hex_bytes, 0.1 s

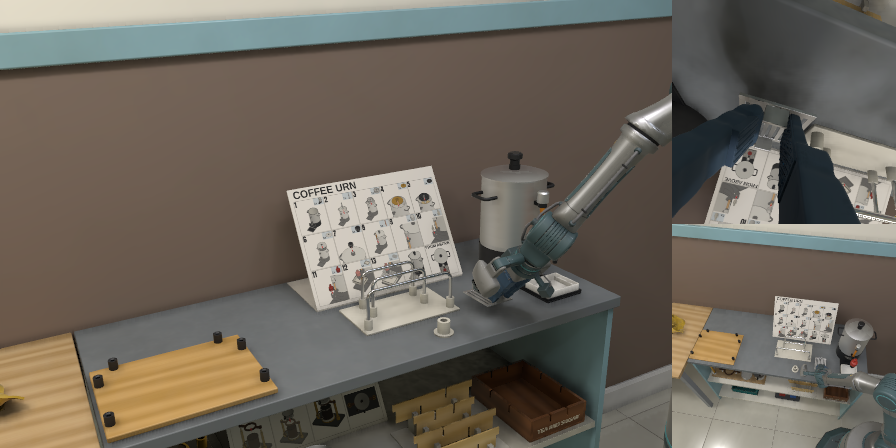R 335 675 1407, -30 77 57, -88 0 -47, 21. Base. Camera 1550, -1 33 94, 100 4 0

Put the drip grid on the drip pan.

7FD7FF7F77FD7EC803FFF800800800
